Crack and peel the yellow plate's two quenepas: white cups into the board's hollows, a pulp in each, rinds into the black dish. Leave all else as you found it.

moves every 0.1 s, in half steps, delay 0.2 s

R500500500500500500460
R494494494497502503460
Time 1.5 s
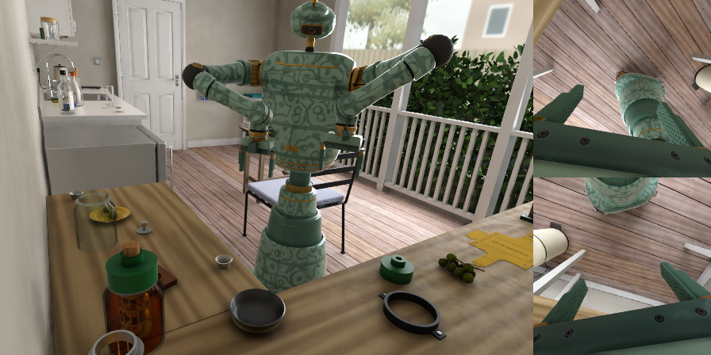C518 R496595546500600500591500459110e434514573 L565580518500600501409500542110e622481514

R483486486490506507460
R465472470479512515485
R445456453467520524500
R433444437459526529500
R429440436456526529500
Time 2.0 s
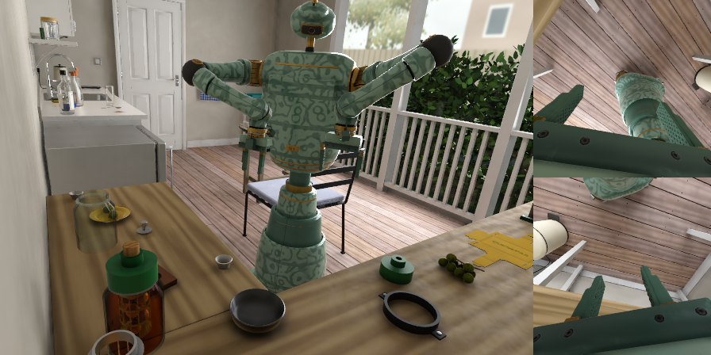C518 R489590540489598486587502451055e433508573 L565580518500600501409500542110e622481514

R441448446460520525500
R458462463472514517500
R478478480483508508500
R490492493
hold
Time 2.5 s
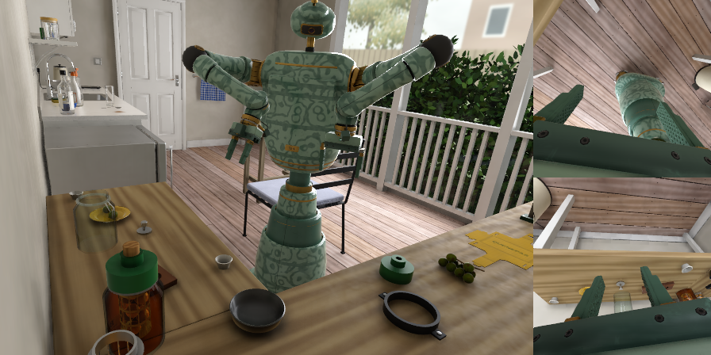C518 R476579528469587462577500437055e433498574 L565580518500600501409500542110e622481514

R500498500
hold
L503498500
L507496496499498499500
L514494486496492499500
L526490475494488497500
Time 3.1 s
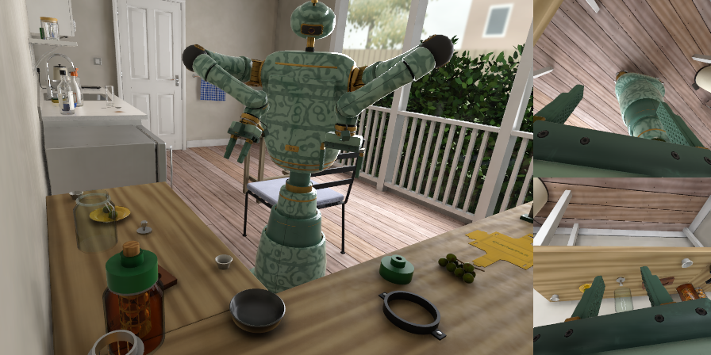C518 R476578528468587461577500437055e433498574 L565580518500600500409500542110e623480514

L537486466492484497500
L547482459490478496500
L556480454489474497500e544484530
L566478453489470497500
L573476454489466497500
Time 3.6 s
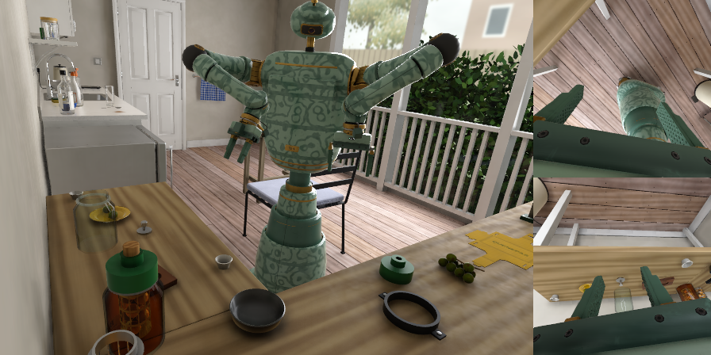C518 R476578528468587461577500437055e433498574 L574577509503600494404504528110e632478519

L578476457489462497500
L581480463490460498500
L581484471490458501500
L577492481493456504500
L569500491499456507500
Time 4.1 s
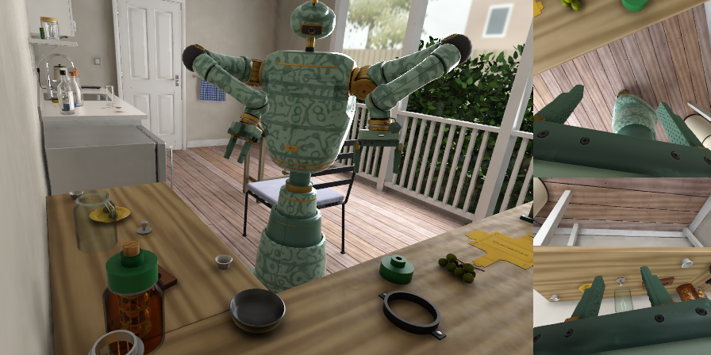C518 R476578528469587461577500437055e433498574 L594572498507599487400506495110e648479532

L559510498501458510500e553548546
L542520503503462511500e548560540
L524530510507466513500e542576532
L503536514510470516500e527582519
L481540515510476516500e518584510
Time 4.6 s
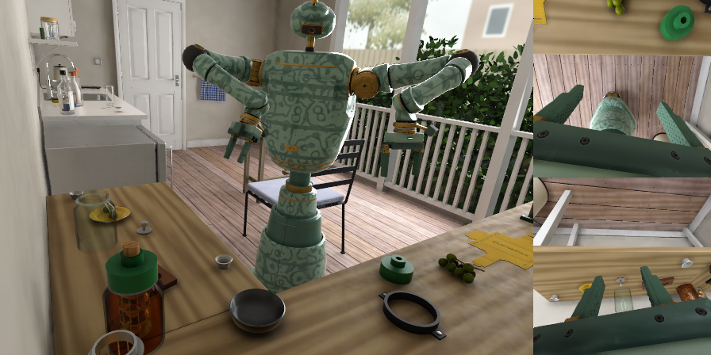C518 R476578528469587461577500437055e433498574 L608574497502599488409497460110e662493543

L462542515513482516500e504588496
L445538512513488516500e494584486
L432536513513494513500e480584474
L421526511511500511500e469568463
L414518509510504507500e459556453
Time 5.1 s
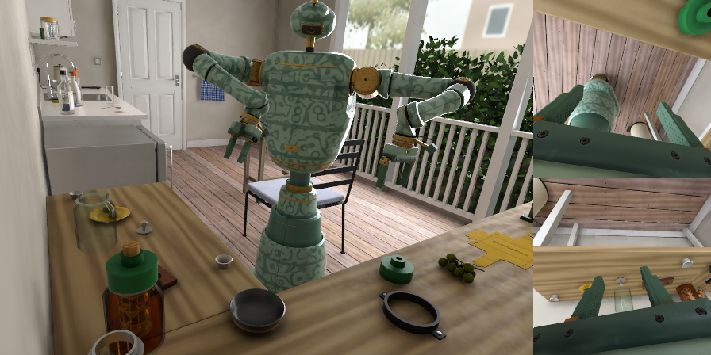C518 R476578528468587461577500437055e433498574 L600584500489599498418490443110e662515541

L414510506507508504500e452546449
L416504506504510501500e450534449
L421498505503512500500e445522447
L428492504501514496500e443512447
L436490501499514493500e443502450
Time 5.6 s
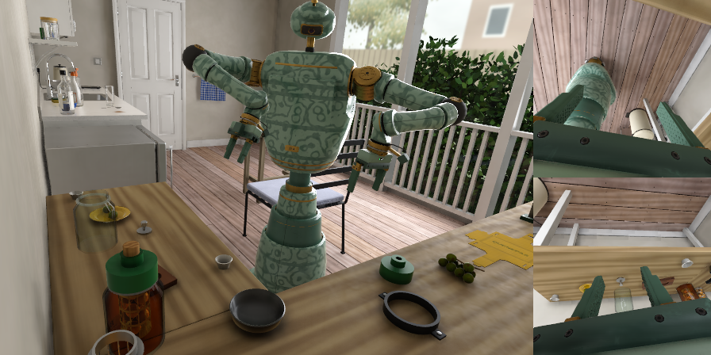C518 R476578528468587461577500437055e433498574 L578588502485599506415490448110e650526528

L445486498496512493500e445492456
L455484497494512491500e449486460
L463484497493510490500e454482464
L469486497493510490500e459482470
L476486496493508493500e466482477
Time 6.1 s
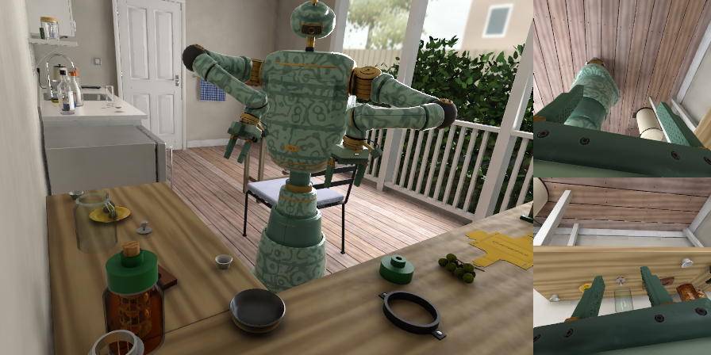C518 R476578528468587461577500437055e434498574 L563585501493600506409496458110e636524517

L483488494494506494500e475482483
L489490497494504494500
L493494499
L496496499499502499500
L499498499
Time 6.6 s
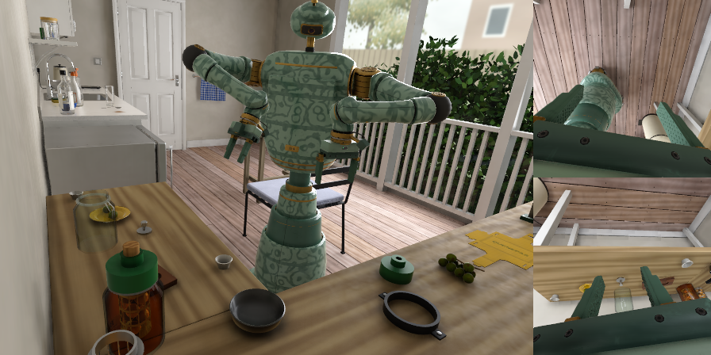C518 R476578528468587461577500437055e434498574 L558582500499600500407500463110e629521512

hold
hold
hold
B501501500
B503501500
B506502499
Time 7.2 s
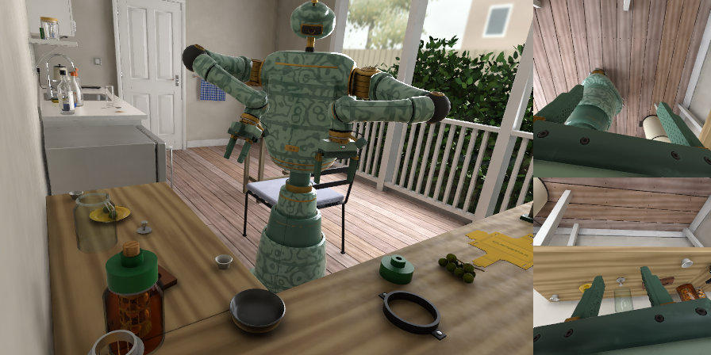C518 R476578528468587461577500437055e434498574 L558582500500600500407500464110e629521512

B508502499
L500500500 B509503499
B511504499
B513505498
B514505498
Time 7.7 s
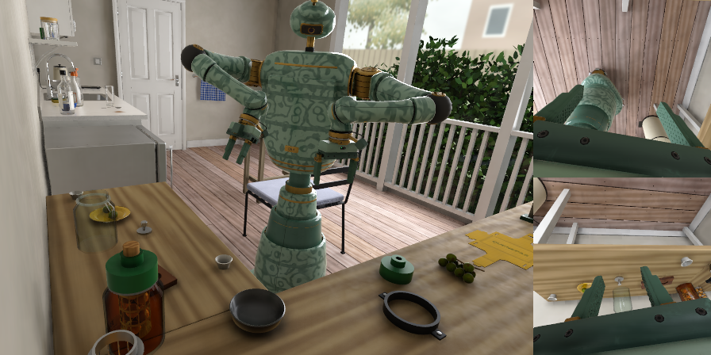C518 R475578524468587461577500436055e433498570 L557582496500600500407500464110e628521507

B516505497
B518506497
B519507497
B520507498
B522507497
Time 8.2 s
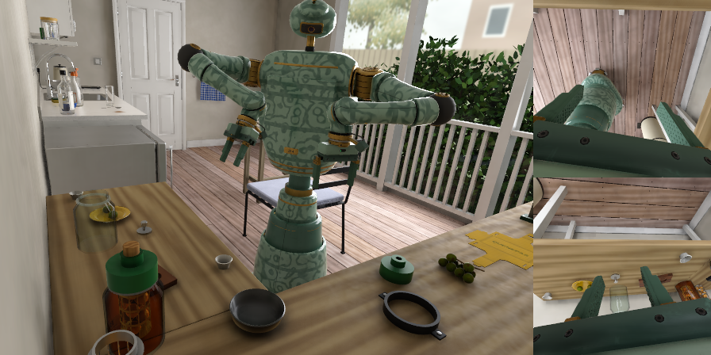C518 R473578515468587462576500436055e432498562 L555582486500600500406500465110e626521497

B524508497
B525509496
B526509497
B526509496
B527509496
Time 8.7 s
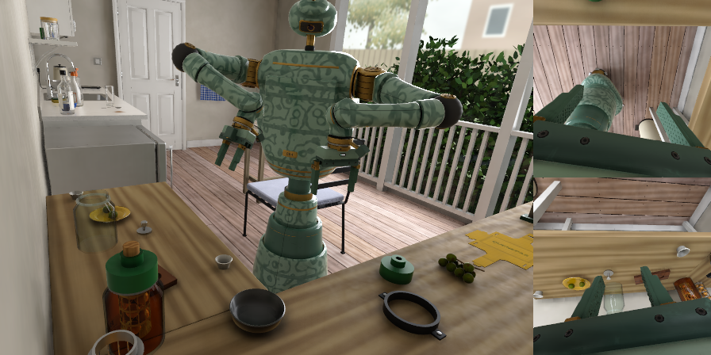C518 R471578503468587462576500435055e430498550 L552582473500600500406500466110e624521483

B528509496
B529510496
B530510496
B530511496
B530511496
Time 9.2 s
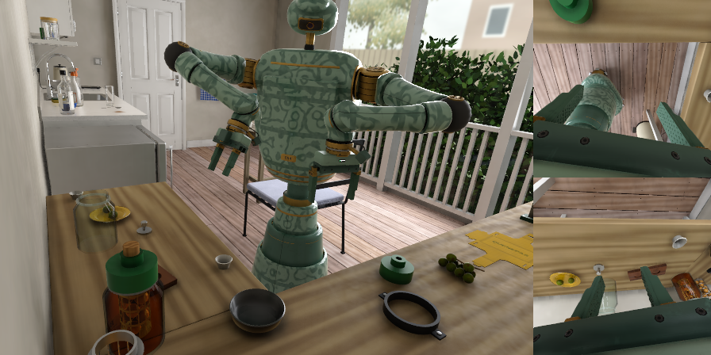C518 R468578488467587463575500434055e427498536 L548582457500600500405500468110e620521467

B531510496
B531510496
B531510496
B530511496
B530510496
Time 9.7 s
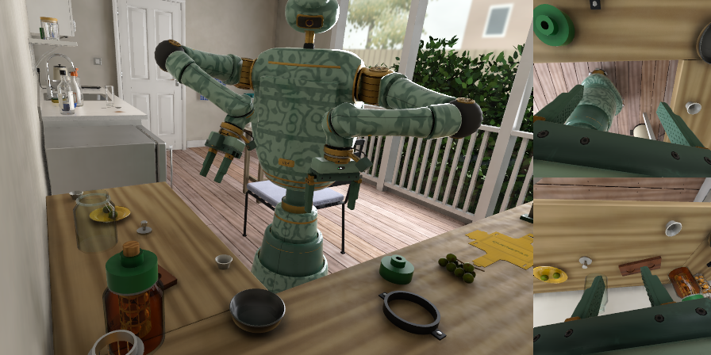C518 R464578473466587463574500432055e424498521 L544582440500600500405500469110e616521449

B530510496
B529510496
B528510496
B528510496
B527509496
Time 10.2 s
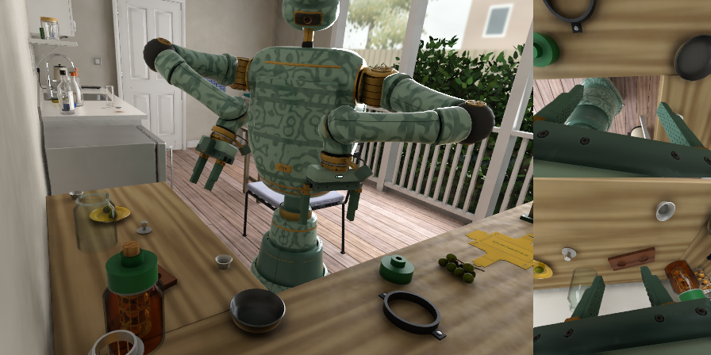C518 R460578458466587464573500431055e421498507 L540582424500600500404500470110e612521432

B526509496
B525508497
B524508497
B523508497
B521508497
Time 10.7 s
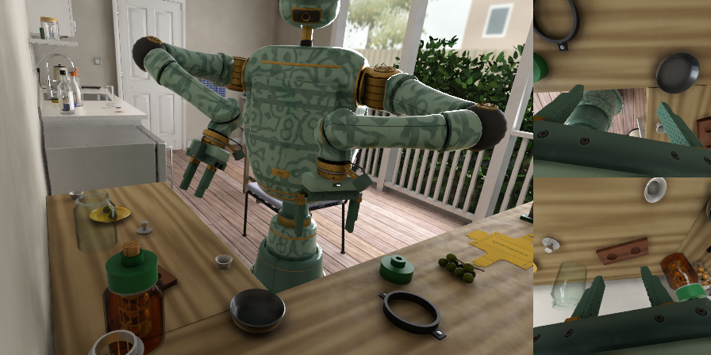C518 R457578444465587464572500431055e418498494 L536582410500600500404500472110e608521417

B519507497
B518506497
B517505498
B515505498
B513505498
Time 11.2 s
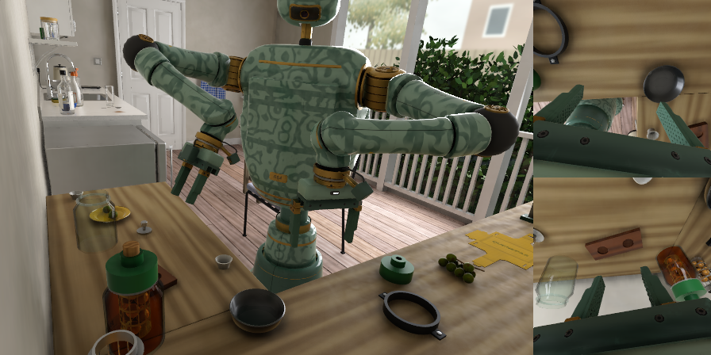C518 R454578435465587464571500430055e416498485 L533582400500600500404500473110e605521405

B511504498
B510503499
B508502499
B506502499
B504502500
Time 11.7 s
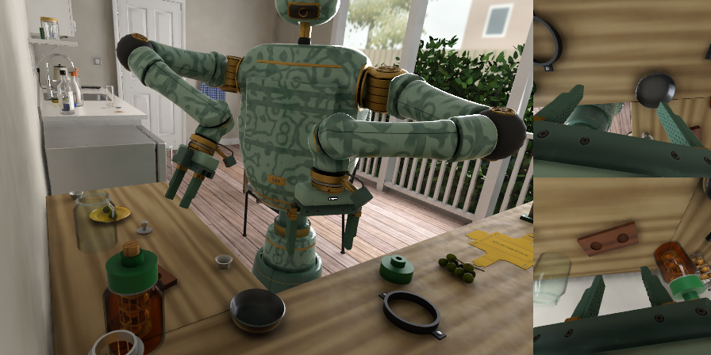C518 R452578429465587465571500429055e415498479 L531582394500600500404500473110e603521399

hold
hold
hold
R501500501 L499498501500500500460
R510510504504500496500 L500500500500500500460
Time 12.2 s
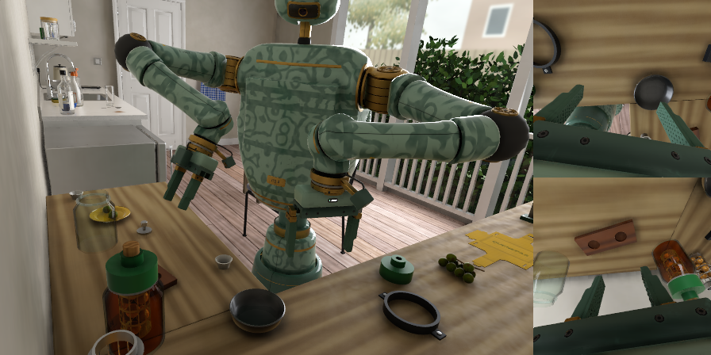C518 R452578428465587465571500429055e414498478 L531582393500600500404500473110e603521398

R523526509509500492500 L500500500500500500460
R544548516516500485500 L501500501500500500465
R563568525523500478500
R573580529527500473500
R577582530527498471500
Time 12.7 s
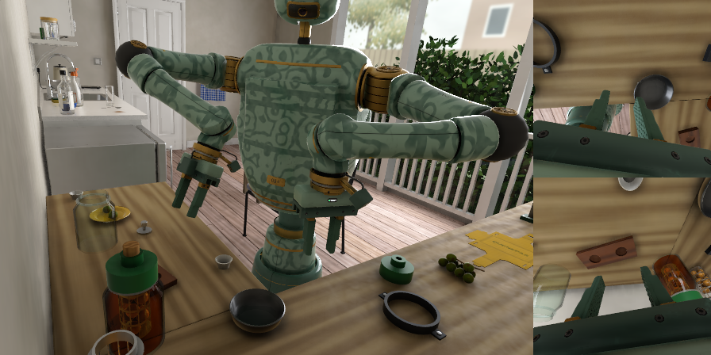C518 R461588431474593475571500429055e416505475 L531582393500600500404500473035e603521398

R575580530527498471500
R570572529526500472500
R554554520520500480500
R535534513511500486500
R515516507506500492500
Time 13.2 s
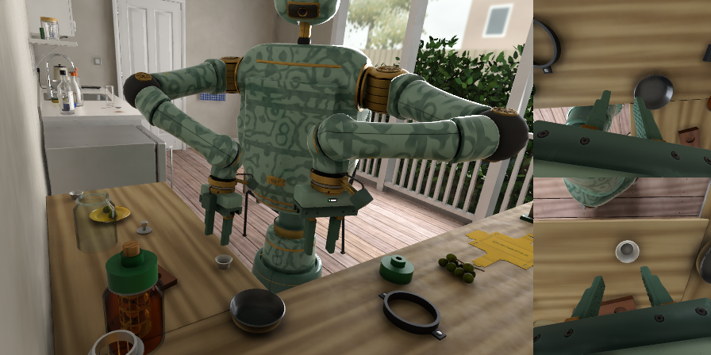C518 R479607438497600497571501430055e422523472 L531582393500600500404500473035e603521398

hold
R500500500
hold
R500502500
R500512497
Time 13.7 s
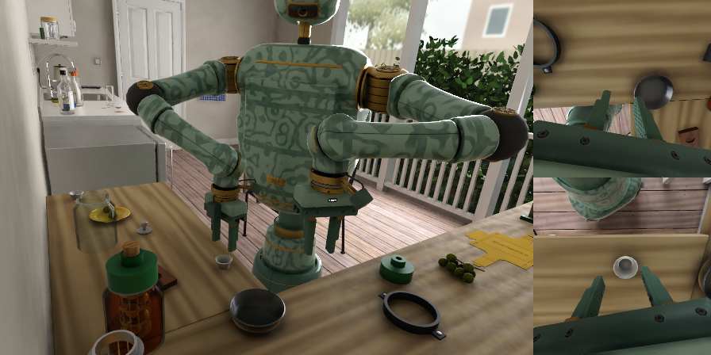C518 R481609439500600500571500430055e423526472 L531582393500600500404500473035e603521398

R500524494
R500536494
R499544496
R499542499
R500534500
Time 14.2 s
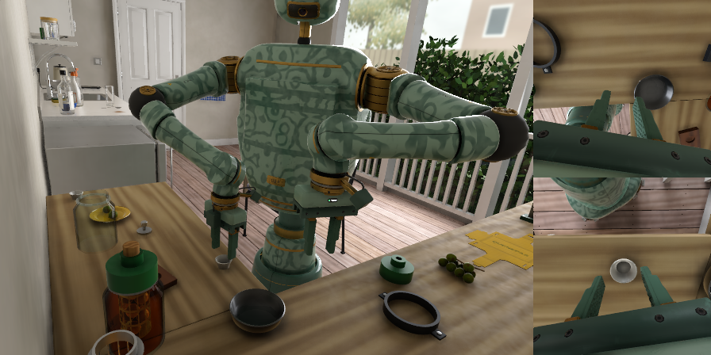C518 R481617438500600500571500430055e425530472 L531582393500600500404500473035e603521398

R501518501
hold
hold
hold
hold
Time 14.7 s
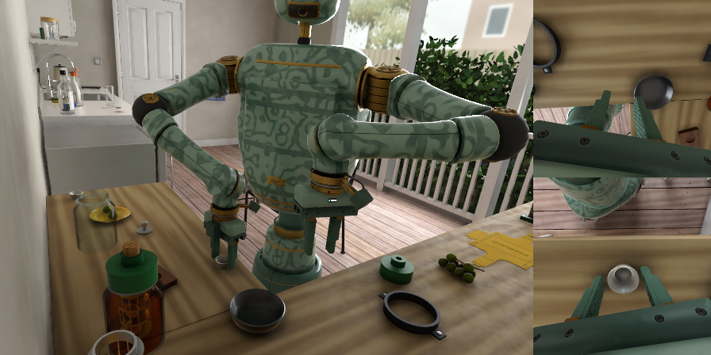C518 R481621438500600500571500430055e426533472 L531582393500600500404500473035e603521398

hold
R500500500500500500497
hold
R500500500500500500497
R500498500500500500497
R501498501500500500497
R501498501500500500497
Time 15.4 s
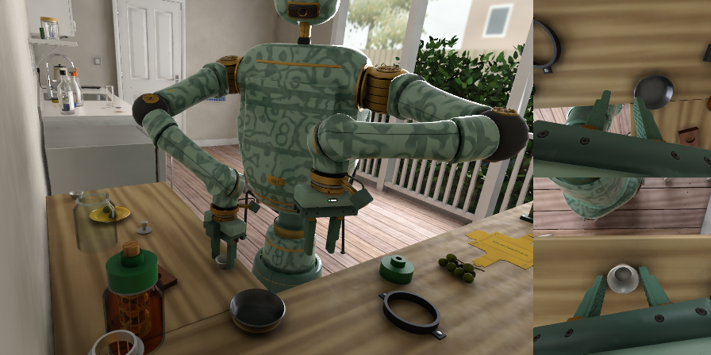C518 R481621437500600500571500430049e426533472 L531582393500600500404500473035e603521398

R500500500500500500497
R500500500500500500497
R500500500500500500497
R500500503499500501497
hold
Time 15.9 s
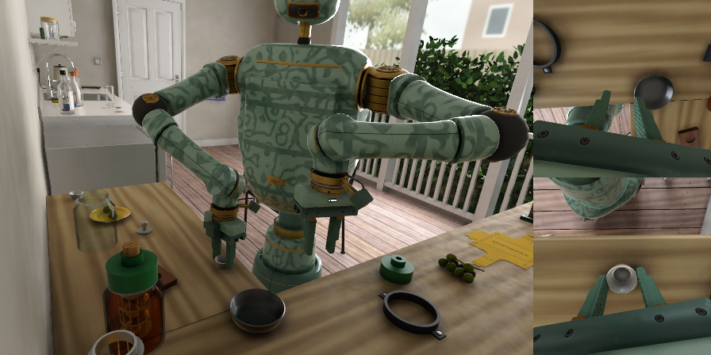C518 R481621437500600500571500430043e426533472 L531582393500600500404500473035e603521398

R500500500500500500497
R500494500500500500497
R500484500500500500497
R497470500e489486503
R494454497500502500497e484478504
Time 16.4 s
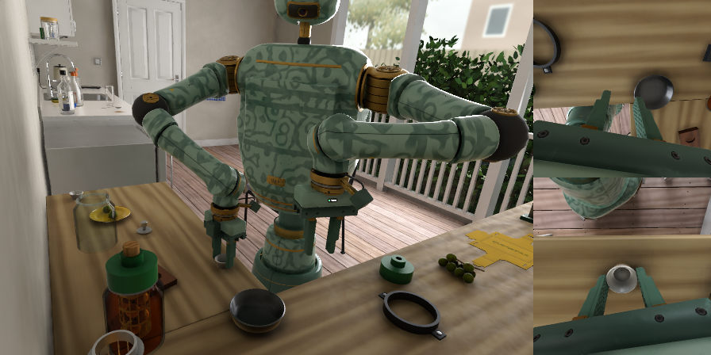C518 R481620438500600500571500430042e426532472 L531582393500600500404500473035e603521398

R479450490500506500500
R455460477500514500500
R432476465500520500500
R414488455500526500500
R404494451500530500500
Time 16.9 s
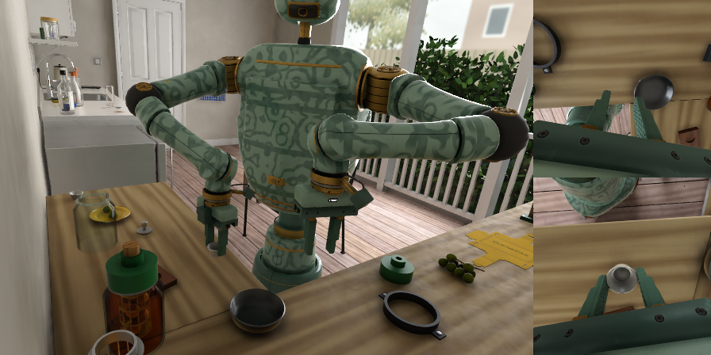C518 R472610433500600500565500424042e420526475 L531582393500600500404500473035e603521398

R401496451500530500500
R406496452500530500500
R409498455500528500500
R424498462499522501500
R447498474499516501500
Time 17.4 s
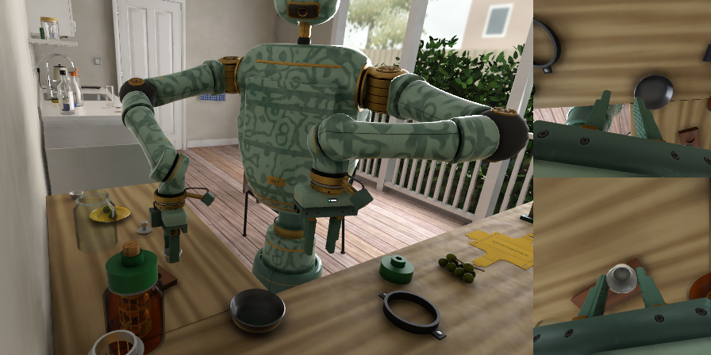C518 R447609420501600500542500409042e415525479 L531582393500600500404500473035e603521398

R472498486
R489498494499504501500
hold
hold
R508514503
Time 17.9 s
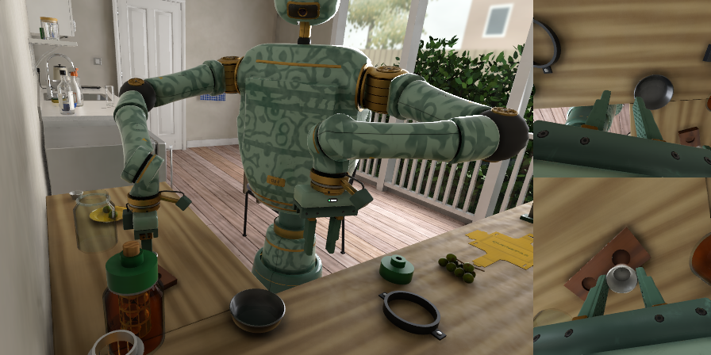C518 R440609416500600500535500406042e415525479 L531582393500600500404500473035e603521398

R514528503
R516538504
R513536504
R507530504
R503520503
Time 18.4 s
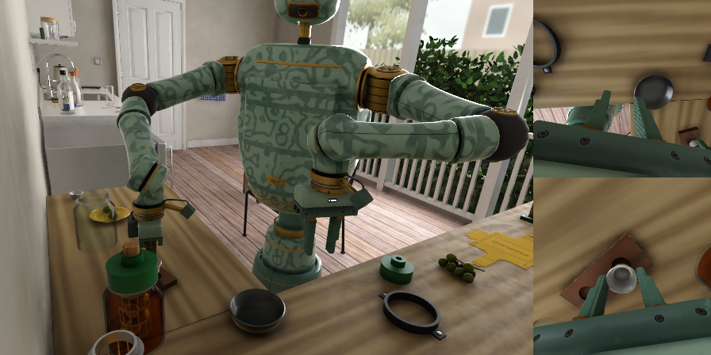C518 R442616417500600500535500406042e418529478 L531582393500600500404500473035e603521398

R501510501
hold
hold
hold
R500498500500500500513
hold
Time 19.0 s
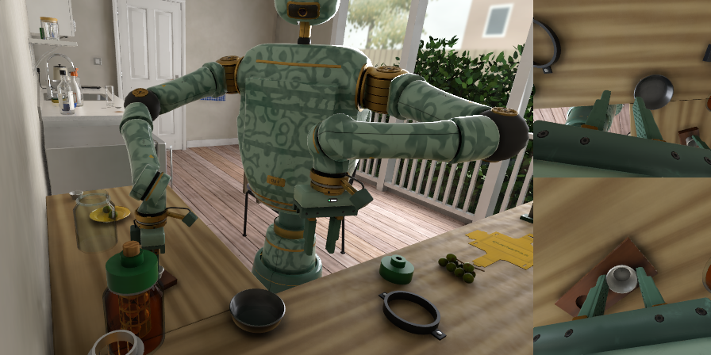C518 R443619417500600500535500406042e418531478 L531582393500600500404500473035e603521398

hold
hold
R501494501
R501484501
R497468506
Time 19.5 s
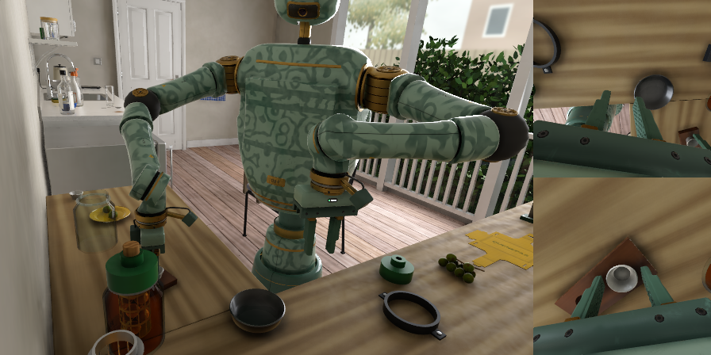C518 R443618417500600500535500406055e418531478 L531582393500600500404500473035e603521398

R496452513500504500500
R488448531500510500500
R478456558501518499500
R467468583501526499500
R461474597501532499500
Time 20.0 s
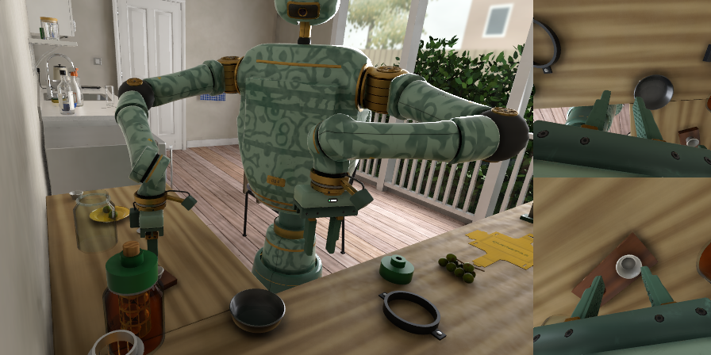C518 R440608423500600499529499404055e411524484 L531582393500600500404500473035e603521398

R458478603501534499500
R458480606503536500500
R459480607503536500500
R458480606500536500500
R457480604500536500500
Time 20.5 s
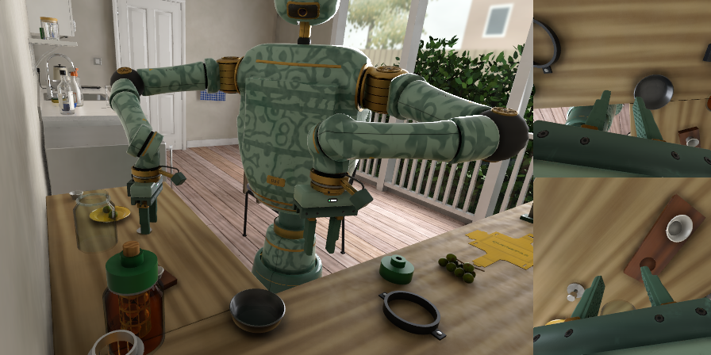C518 R429602449500600500499500400055e397519508 L531582393500600500404500473035e603521398

R452484603501534499500
R444488597503534500500
R435496591503534500500
R426502584503534500500
R419508577500536500500
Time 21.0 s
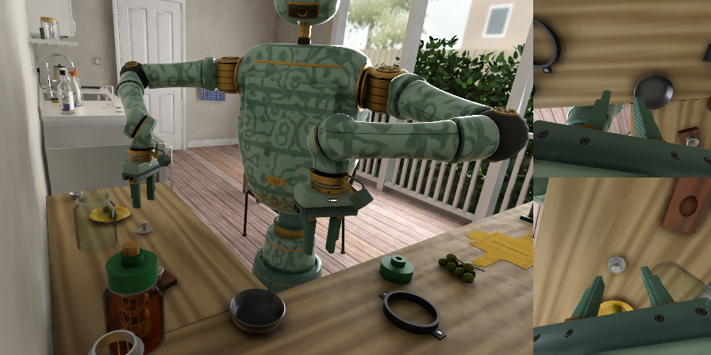C518 R415598475500600500468500405055e394515539 L531582393500600500404500473035e603521398

R412510570500536500500
R409514567501534501500
R407514566501534501500
R409514564500534500500
R410514566500534500500
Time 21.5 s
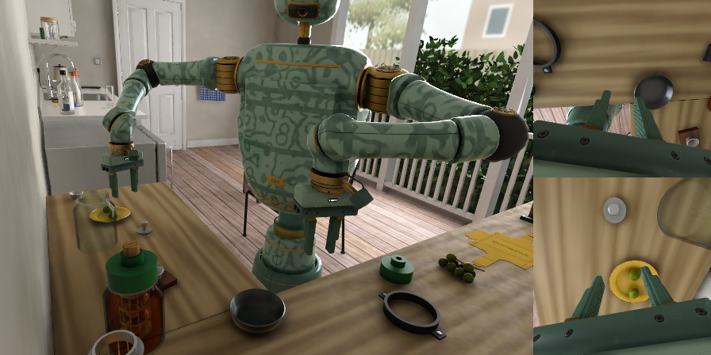C518 R392601493500600500440500420055e398513558 L531582393500600500404500473035e603521398

R409514567501534501500
R409514567501534501500
R407514566501534501500
R407514566500534503500
R407514566500534503500
